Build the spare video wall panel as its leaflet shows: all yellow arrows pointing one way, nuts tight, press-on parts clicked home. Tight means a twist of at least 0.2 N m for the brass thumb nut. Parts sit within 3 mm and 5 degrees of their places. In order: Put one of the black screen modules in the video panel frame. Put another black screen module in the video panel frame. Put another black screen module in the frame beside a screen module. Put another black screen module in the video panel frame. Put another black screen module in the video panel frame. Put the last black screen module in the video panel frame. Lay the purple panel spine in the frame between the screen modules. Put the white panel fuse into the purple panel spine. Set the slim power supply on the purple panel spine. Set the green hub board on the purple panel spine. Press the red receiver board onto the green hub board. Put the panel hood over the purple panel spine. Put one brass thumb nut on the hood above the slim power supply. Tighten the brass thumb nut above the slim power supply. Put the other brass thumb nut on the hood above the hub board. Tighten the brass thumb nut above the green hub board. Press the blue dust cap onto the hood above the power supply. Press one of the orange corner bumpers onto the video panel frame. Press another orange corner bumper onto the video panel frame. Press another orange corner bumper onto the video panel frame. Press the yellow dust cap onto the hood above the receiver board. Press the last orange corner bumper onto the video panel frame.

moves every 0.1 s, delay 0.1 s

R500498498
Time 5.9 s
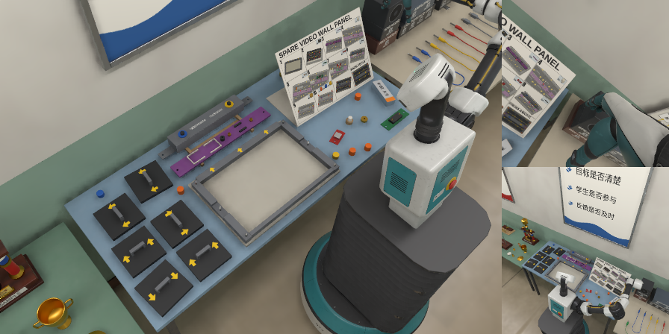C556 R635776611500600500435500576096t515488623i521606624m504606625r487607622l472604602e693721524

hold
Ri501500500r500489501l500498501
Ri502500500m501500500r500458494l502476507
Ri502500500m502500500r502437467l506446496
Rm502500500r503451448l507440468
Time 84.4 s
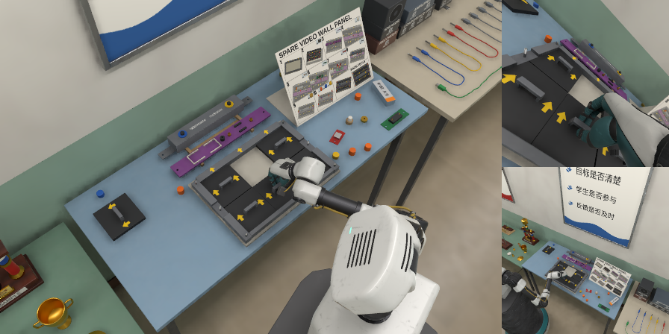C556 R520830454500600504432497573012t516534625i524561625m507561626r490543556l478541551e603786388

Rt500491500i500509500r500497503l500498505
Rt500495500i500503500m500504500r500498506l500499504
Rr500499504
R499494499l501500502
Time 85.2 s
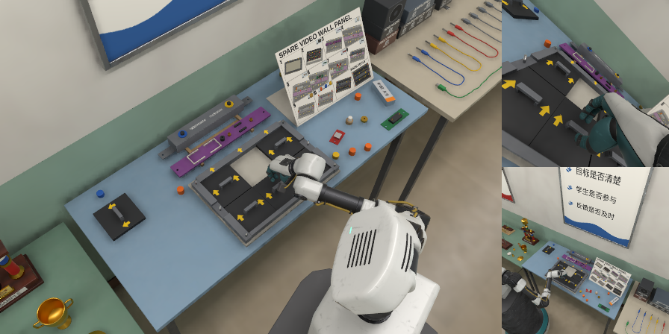C556 R519823455500600504429497571026t515526625i524567625m507568625r490540563l478540557e604783392

R465490504500479500500r500500502l500500502
R455495506500473500500r500500502
R452497506500470500500
R452496506500469500500l501499501
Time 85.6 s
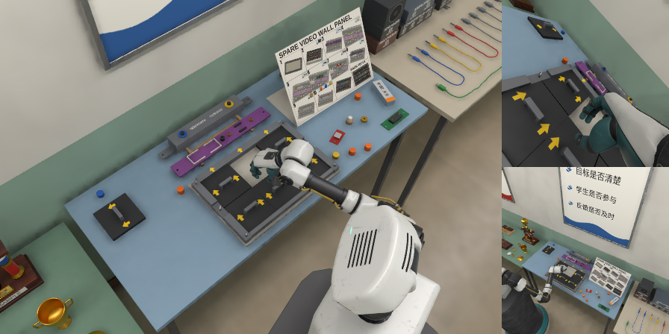C556 R502821457499600504409497541026t515526625i524567625m507568625r490540566l478540559e585787396

R453496506500469500500
R454495506500471500500
R457496505500473501500
R463496504500476501500
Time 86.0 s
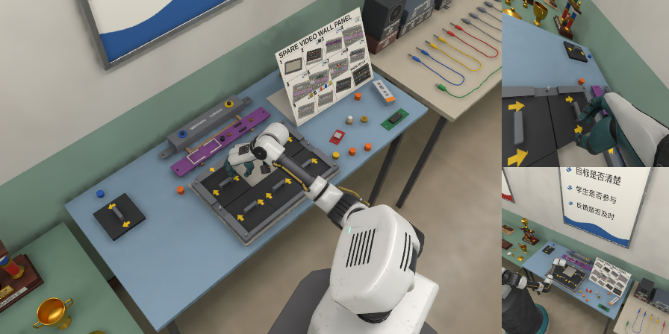C556 R483820460497600502400497500026t515526625i524567625m507568625r490540566l479539560e559784402

R473496502501482500500
R484496500501489500500
R494497499501495500500
hold
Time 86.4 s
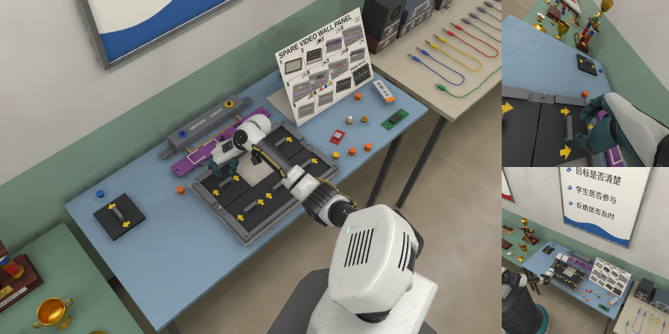C556 R474819461497600502402497481026t515526625i524567625m507568625r490540566l479539560e547778405

hold
hold
hold
R501498499
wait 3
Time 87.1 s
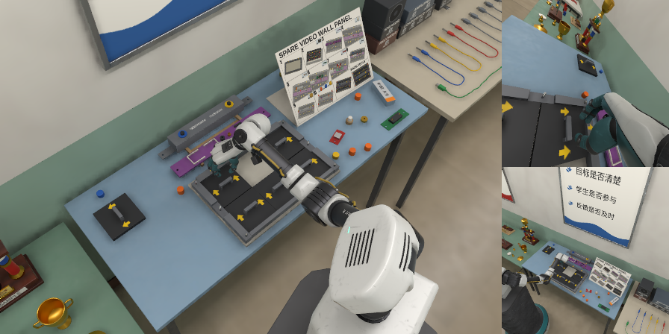C556 R475819461497600502402497481026t515526625i524567625m507568625r490540566l479539560e547778405

B501499503
B506497513
R500499499 B512494528
B517490541
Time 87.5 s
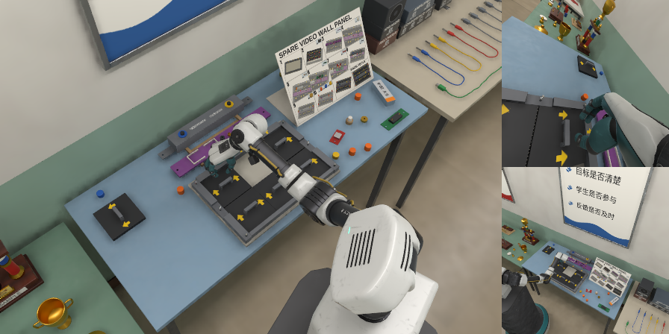C556 R468819460496600502403497477026t515526625i524567625m507568625r490540566l479539560e542778407

B522488552
B527486563
B529485569
R499498498500500500500 B530485572
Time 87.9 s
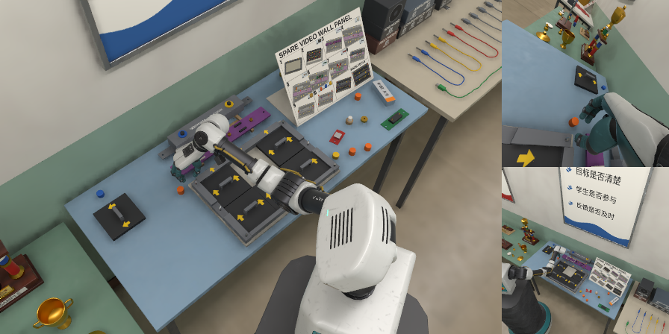C556 R435819455496600501408497460026t515526625i524567625m507568625r490540566l479539560e518778415

B531485572
B529485568
B526487562
B523489553
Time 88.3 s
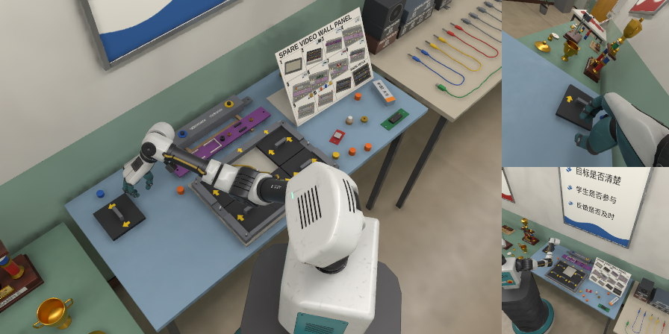C556 R400819440496600500419497442026t515526625i524567625m507568625r490540566l479539560e490778419

B518491542
B512493528
B505497513
hold
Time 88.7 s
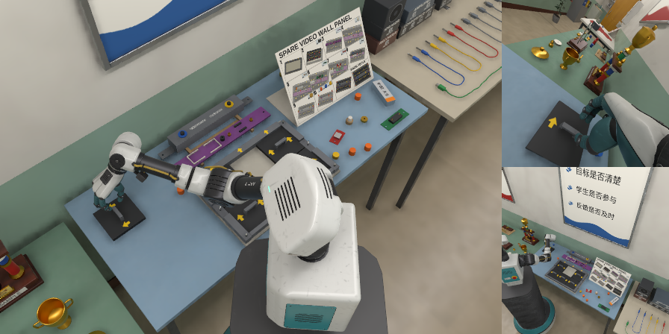C556 R385819431496600500425497434026t515526625i524567625m507568625r490540566l479539560e477778419

hold
hold
hold
R498509500500500498500
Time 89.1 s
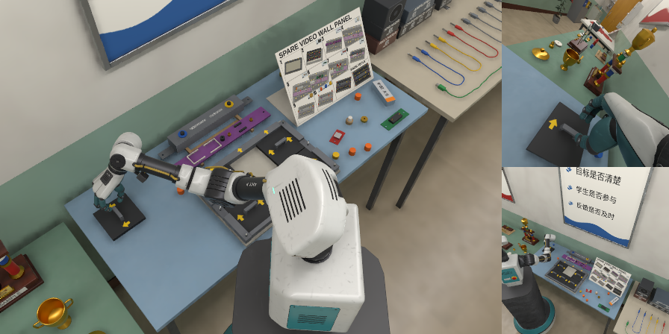C556 R386819431496600500424497435026t515526625i524567625m507568625r490540566l479539560e477778419

R498518499500500497500
R499523498500500497500
R500522499
R501520499
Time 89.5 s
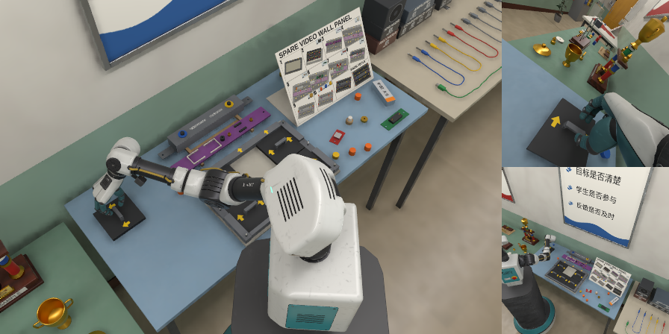C556 R385828431500600500424500435026t515526625i524567625m507568625r490540566l479539560e474777416

R501516499
R501508499
R501502499501500500500
hold
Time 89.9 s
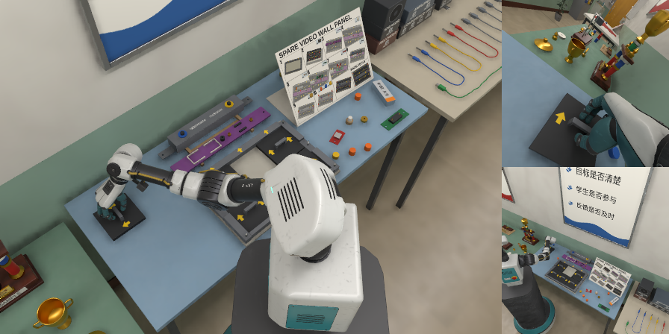C556 R385833431500600500424500435026t515526625i524567625m507568625r490540566l479539560e473776415

hold
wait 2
R502497498
R503496497
R502496498
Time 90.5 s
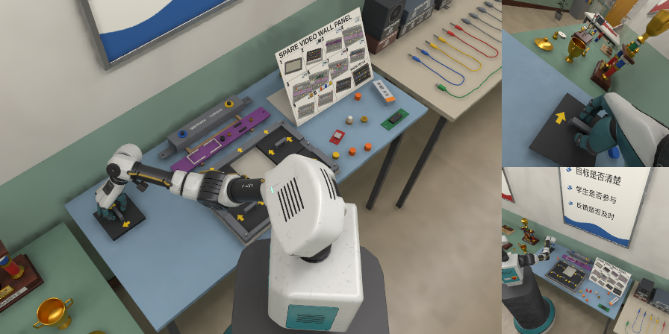C556 R386833431500600500424500434026t515526625i524567625m507568625r490540566l479539560e474777415

hold
hold
Rt500507500i500496501m500495500
hold
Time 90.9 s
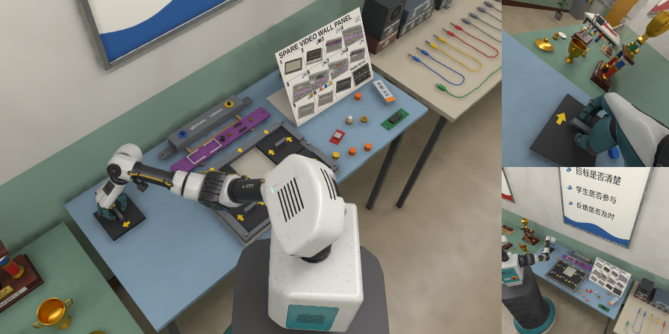C556 R386833431500600500424500434024t516527625i524567625m507566626r490540566l479539560e474777415

Rt499506500i500495500m500494500
Rt499506500i500493500m500494500
Rt500506500i500493500m500494500
Rt500504500i500493500m500494500
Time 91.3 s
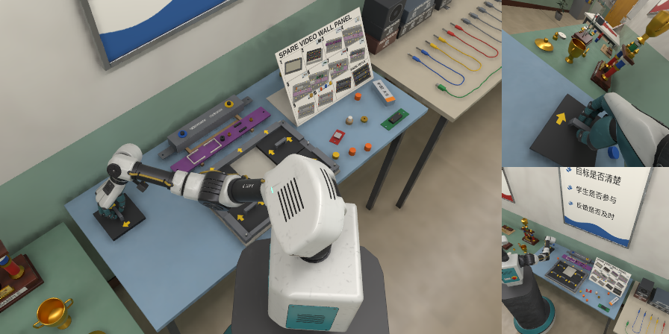C556 R386833431500600500424500434010t515535625i524559626m507559626r490540566l479539560e474777415

Rt500504499i500497499m500498499
Rt501509497i499495498m499496498r500500499l500501499
Rt502515495i499494497m499495497r500500497l500500497
Rt502518494i498492497m499493497l501500497
R501493499t502517494r500500497l501500497
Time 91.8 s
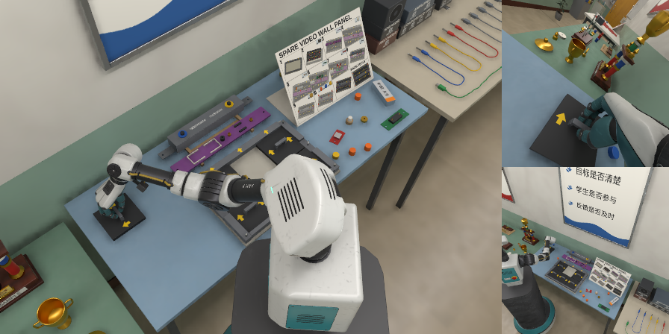C556 R386833431500600500424500435007t515536625i524558626m506558626r490540564l479539558e474777415

R501483499r500500497l501501497
R501470499m500493496r500500497
R502460499
R509461502500506500500t501515495r500500497l500500498
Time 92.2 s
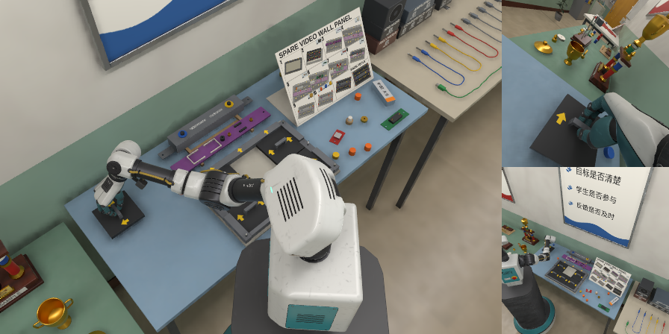C556 R386825431500600501424500435007t515536625i523558626m506558625r491540560l479540555e475777417

R520471506499517500500
R530483509499525500500
R533492509500527500500r499501498l500501498
R533496510500528500500
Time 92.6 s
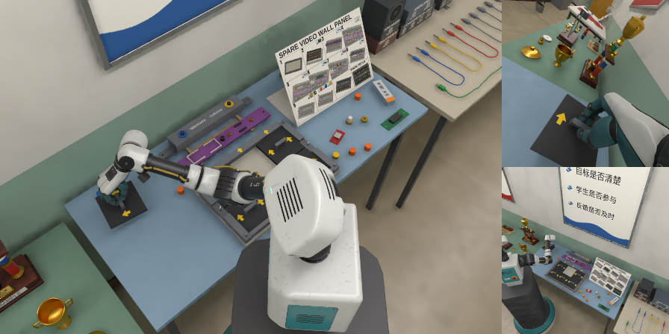C556 R395815434500600500410500456007t515536625i523558626m507558625r491540558l479540553e492785423

R532498509500529500500
R533498510500529500500r500502499l500501499
R533498510500529500500
R533498510500529500500
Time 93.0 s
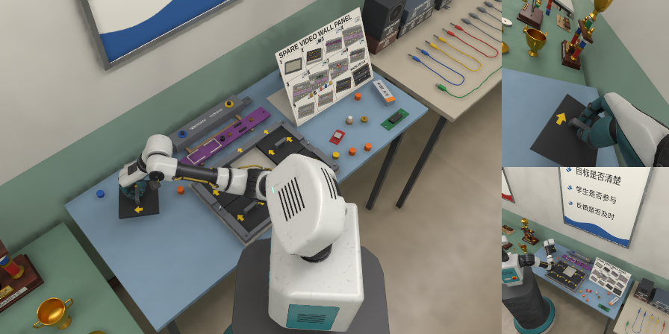C556 R409815439500600500400500497007t515536625i523558626m507558625r490542556l478541551e511788428

R532498510500529500500
R531498510500527500500
R530499509500526500500
R525499507500522499500
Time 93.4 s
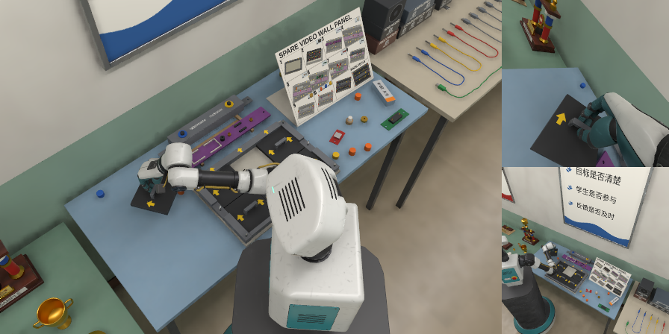C556 R422815443499600500407499537007t515536625i523558626m507558625r490542556l478542551e524788430

R518499505500517499500
R511498503500511499500
hold
hold
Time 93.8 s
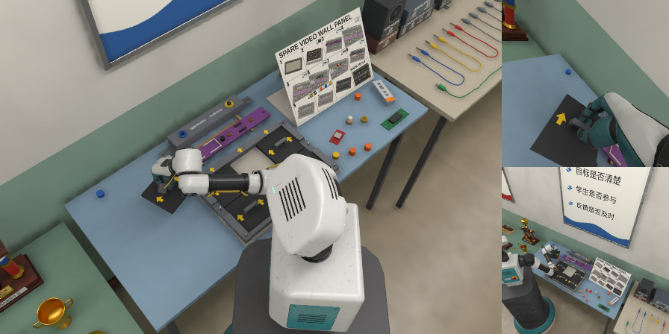C556 R429815445500600500417500556007t515536625i523558626m507558625r490542556l478542551e527789430

hold
R500498499
hold
B495498496
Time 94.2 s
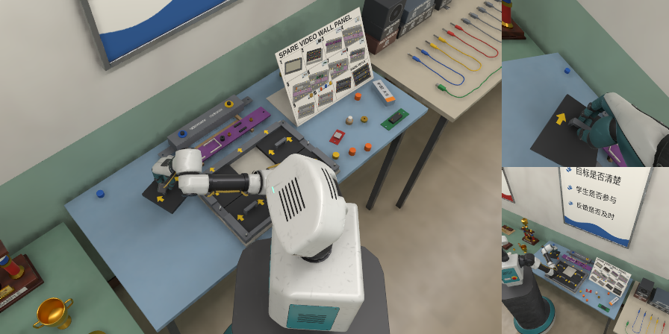C556 R429815446500600500417500556007t515536625i523558626m507558625r490542556l478542551e527789430

B487494487
B479489478
R505497501500500501500 B471485471
B465483466
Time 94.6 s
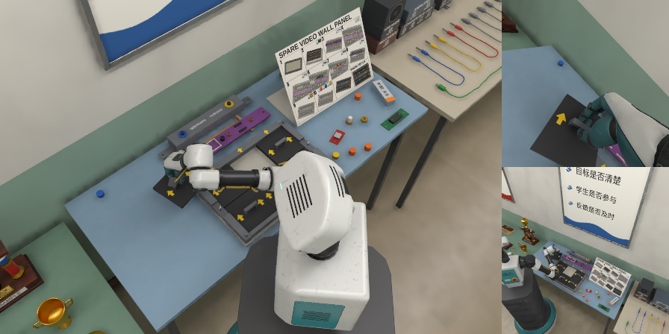C556 R444815455500600500421500561007t515536625i523558626m507558625r490542556l478542551e542788434

B460481461
B459480459
B460481460
B464483464
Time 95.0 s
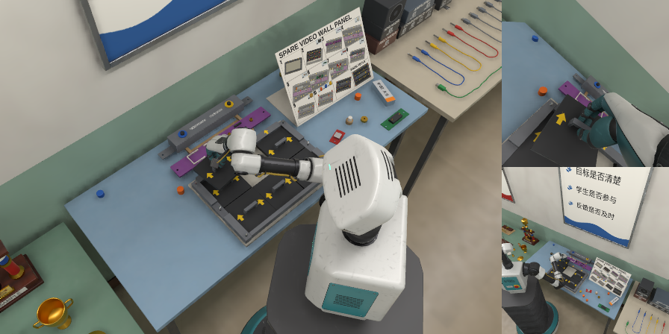C556 R478815470500600500429500570007t515536625i523558626m507558625r490542556l478542551e571788437

B469485469
B476488476
B484492484
B493497493
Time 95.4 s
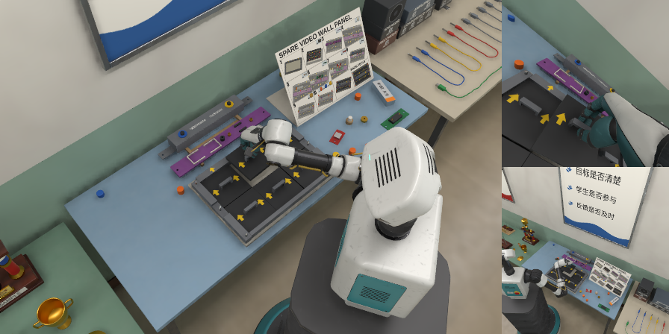C556 R500815478499600500434500575007t515536625i523558626m507558625r490542556l478542551e590789437

hold
hold
hold
hold
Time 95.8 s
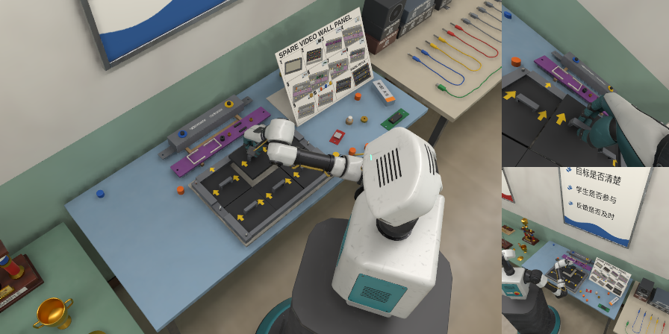C556 R499815478500600500434500575007t515536625i523558626m507558625r490542556l478542551e591788437

hold
hold
hold
hold
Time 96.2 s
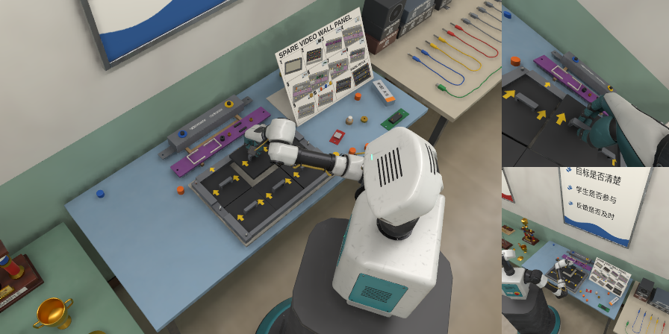C556 R500815478500600500434500575007t515536625i523558626m507558625r490542556l478542551e591788438

R501501499
R503505499
R503507499500501500500
R501507499
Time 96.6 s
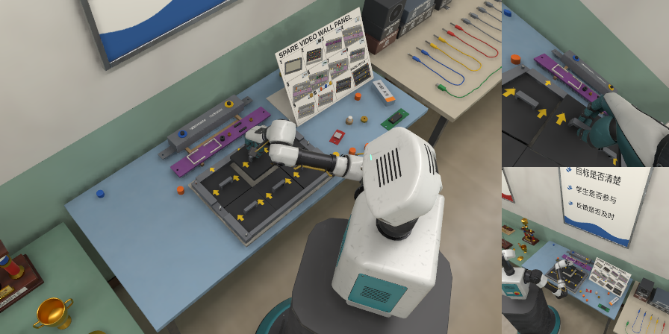C556 R501817478500600500435500576007t515536625i523558626m507558625r490542556l478542551e592788437

hold
R499501499
hold
hold
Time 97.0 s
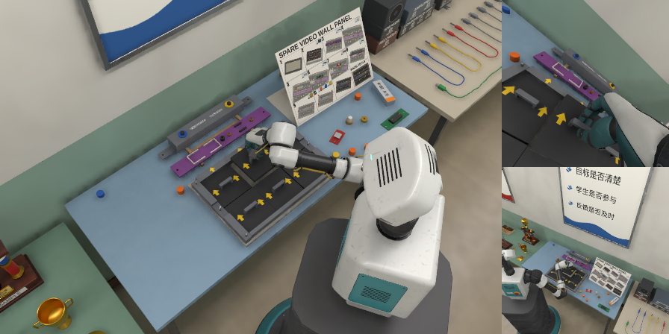C556 R501819478500600500435500576007t515536625i523558626m507558625r490542556l478542551e592789436

hold
hold
hold
R499497499
hold
R499498499
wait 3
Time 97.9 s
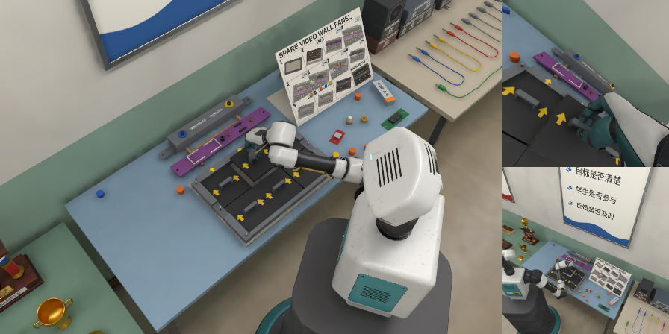C556 R501819478500600500435500576007t515536625i523558626m507558625r490542556l478542551e592789436

R499505500500500501500
R498511501499499502500
R498513501
R499511501
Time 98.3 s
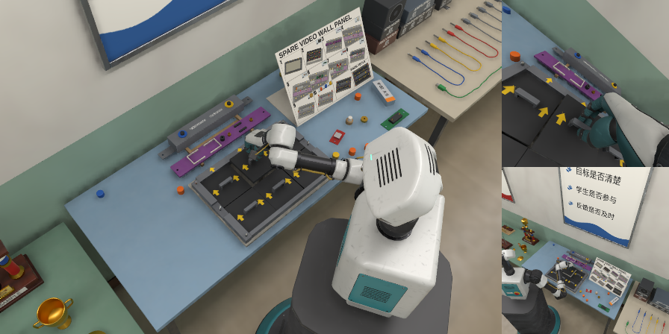C556 R500823479498600499434500575007t515536625i523558626m507558625r490542556l478542551e592790435

R498507501
R497504502
R497503501
R499505500
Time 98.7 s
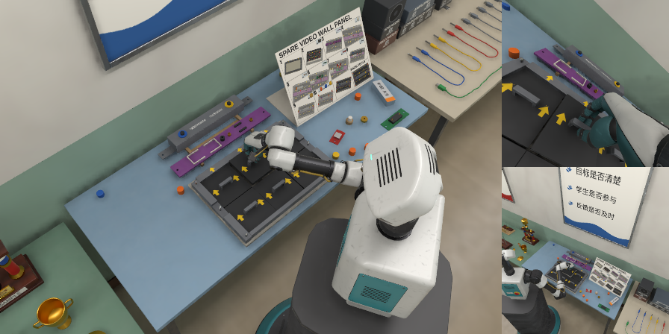C556 R499826479498600499434500575007t515536625i523558626m507558625r490542556l478542551e591791433

R500506500
R500506500
R499505499
R499503499
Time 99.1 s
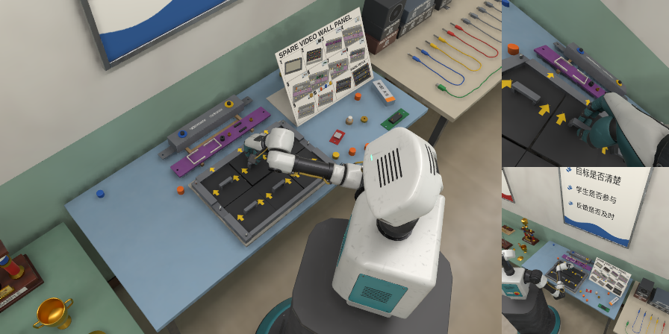C556 R499829480498600499434500575007t515536625i523558626m507558625r490542556l478542551e590792432

R499501499
Ri499491497m499494498r500501500
hold
hold
Rt501508498i499496499m500497499
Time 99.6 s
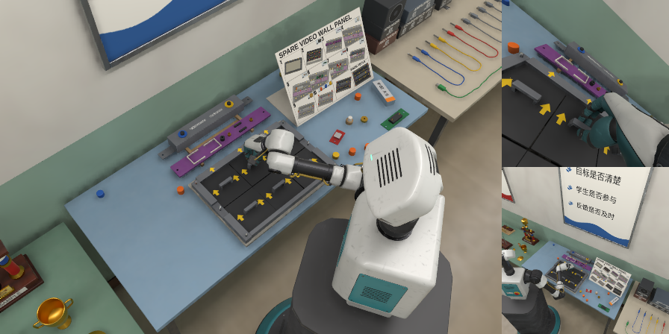C556 R499830480498600499434499575009t515535625i524558626m506559626r490543556l478542551e590792431

Rt500501500i499500500m501500500
Rt500498500i499502500m500502500r500499500
Rt500496500i500504500m500504500
R500499499t500490499i500510499m500511499r500499502l500499501
Rt500479499i500520500m500520500r500499504l500498505
Rt500478499i500521500m500521500l500499504
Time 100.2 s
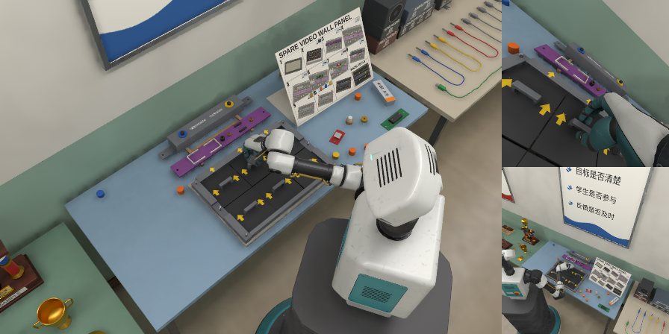C556 R499830480498600499434499575031t515524625i524570626m507571625r490542558l478540553e590792431

Ri500515500r500499506l501498504
Rl501499504
Rr500499505l501499504
Rr500500502l500500502
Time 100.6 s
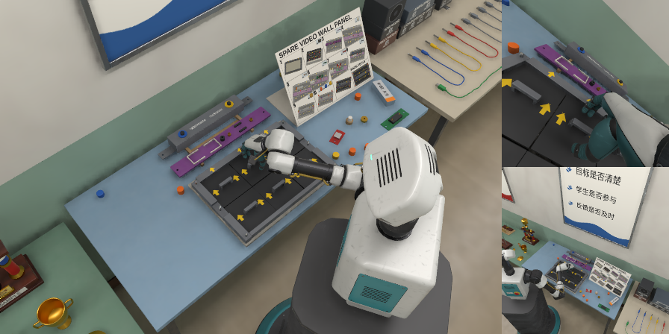C556 R499830480498600499434499575061t514509624i524584626m506584625r490540564l479539558e590792431

Rr500500502l500500501
R500493499
R500484499
R497479502
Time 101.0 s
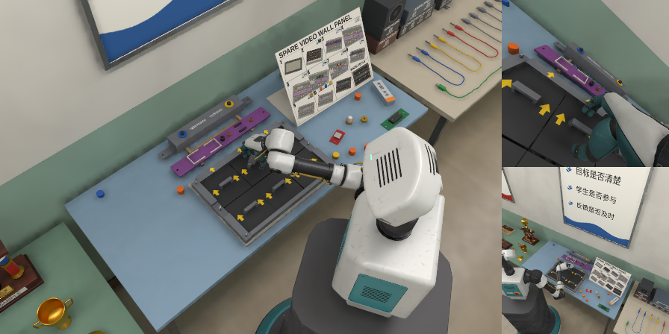C556 R499827480498600499434499575061t514508624i524585626m506585625r490540566l479539559e591791433

R491479507
R482484516
R471492527
R463497534501500499500
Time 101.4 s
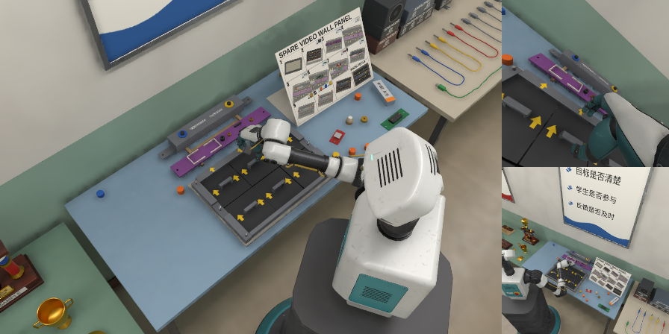C556 R493821487498600499434500575061t514508624i524585626m506585625r490540566l479539559e582790437

R460499537
R461498537501500499500
R463498535
R470499529
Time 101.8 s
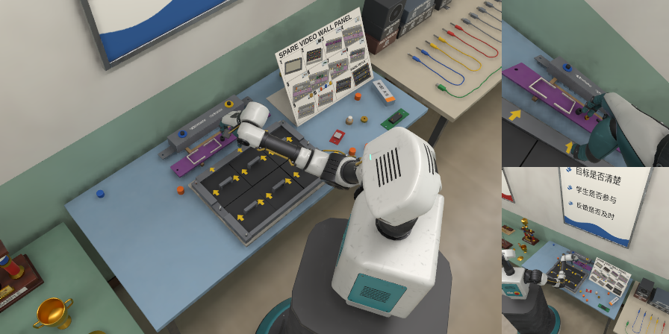C556 R476821502500600499434501575061t514508624i524585626m506585625r490540566l479539559e558786439

R479501521
R488502511502500500500
hold
R500499500501500500500
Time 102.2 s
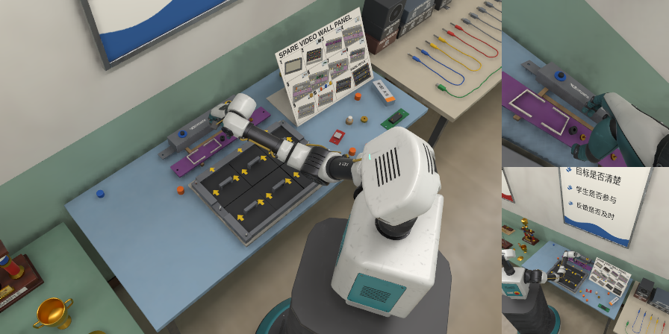C556 R470822509500600500434500575061t514508624i524585626m506585625r490540566l479539559e548783440

R501498499
hold
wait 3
R502498499
hold
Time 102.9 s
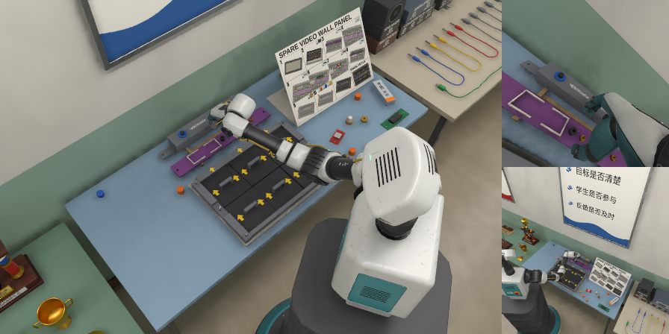C556 R470822509500600500434500575061t514508624i524585626m506585625r490540566l479539559e548783440

hold
hold
R501507498
R501517498
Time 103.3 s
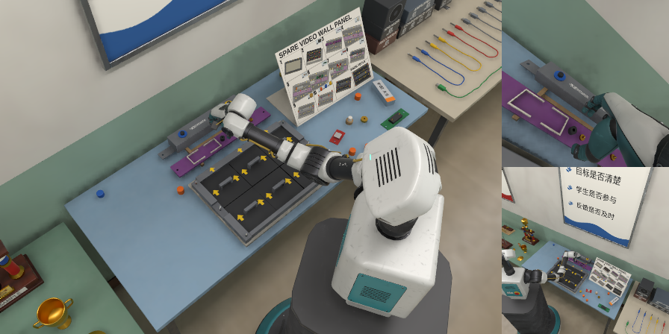C556 R470823509500600500434500575061t514508624i524585626m506585625r490540566l479539559e549783440

R501523498
R500522499
R500519499
R500516499
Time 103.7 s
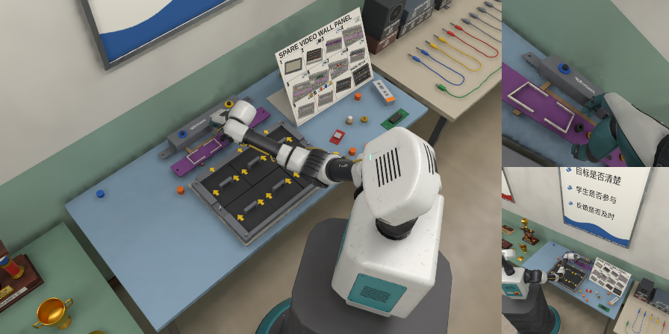C556 R470833509500600500434500575061t514508624i524585626m506585625r490540566l479539559e547784438

R500508498
R501501498
hold
hold
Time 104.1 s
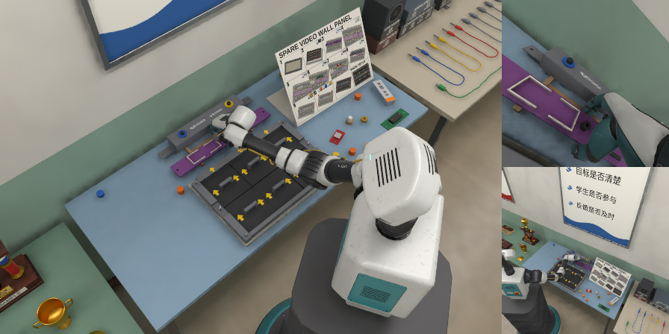C556 R470836509500600500434500575061t514508624i524585626m506585625r490540566l479539559e547784437

hold
Rt501506501i500496500m500495500
hold
Rt500505500i500501500m500499500
Ri500499500m500498500
Rt500511499i500495500m500494499r500500498l500501499
Rt501518498i499490499m500490498r500500497l501500497
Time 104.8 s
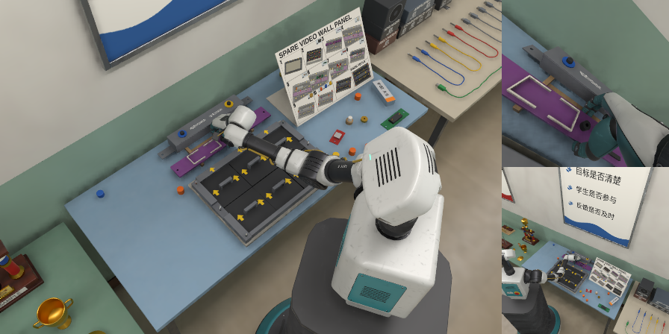C556 R470836509500600500434500575055t515513624i524583626m507583626r490540566l479539559e547784437

R500493499t501521497i499489499m499488498l501500497
R500484499t501522496i499488498m499487497r500500497l501501497
R501471499r500500497l501500498
R502459497l500500498
